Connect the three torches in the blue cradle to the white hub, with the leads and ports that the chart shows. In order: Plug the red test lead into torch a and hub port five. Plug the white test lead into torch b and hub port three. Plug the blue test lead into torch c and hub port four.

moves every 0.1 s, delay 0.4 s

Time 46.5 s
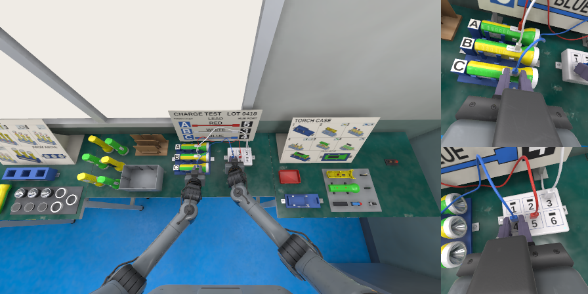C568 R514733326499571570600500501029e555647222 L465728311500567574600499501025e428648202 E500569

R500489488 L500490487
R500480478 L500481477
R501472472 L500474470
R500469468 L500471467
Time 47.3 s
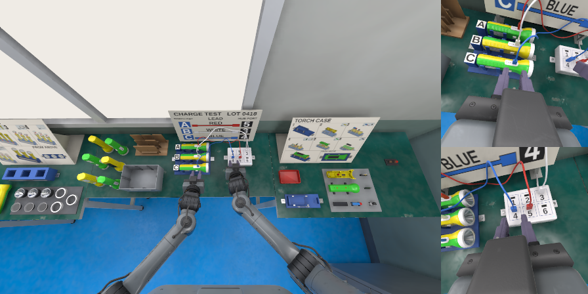C568 R514719311499571570600500501029e563648208 L465714296500567574600499501025e422645188 E500569

R500498498
hold
hold
hold
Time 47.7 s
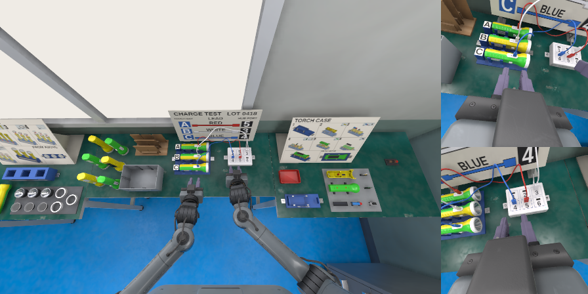C568 R514713305499571570600500501029e567648202 L465708290500567574600499501025e419643181 E500569

hold
hold
hold
hold
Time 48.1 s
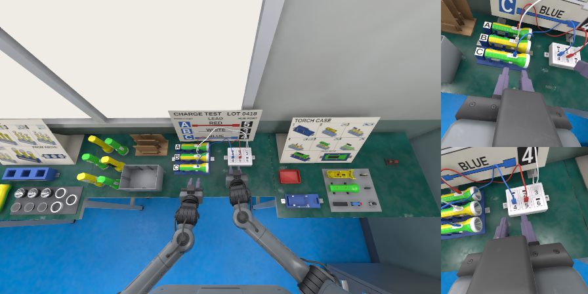C568 R514712305499571570600500501029e567648202 L465708290500567574600499501025e419643181 E500569

hold
hold
hold
hold
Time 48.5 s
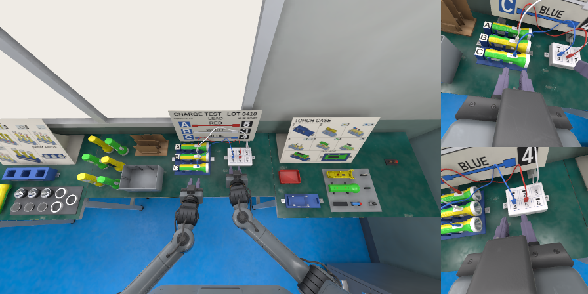C568 R514712305499571570600500501029e567648202 L465708290500567574600499501025e419643181 E500569

hold
hold
hold
hold
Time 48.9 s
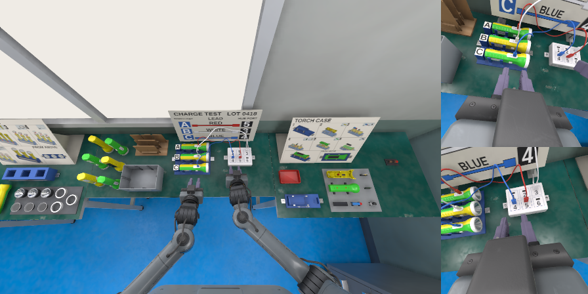C568 R514712305499571570600500501029e567648202 L465708290500567574600499501025e419643181 E500569

done
